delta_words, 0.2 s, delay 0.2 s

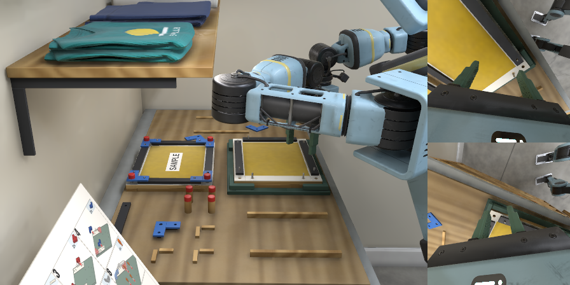R 331 537 1453, 0 100 0, 56 0 -83, 35. L 242 535 1245, -1 100 0, 56 0 -83, 80. Base. Camera 655, 0 39 92, 100 1 0

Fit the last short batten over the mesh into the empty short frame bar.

R right 0 tipaway 0 L left 52 down 1 near 25 ccw 5 close 40
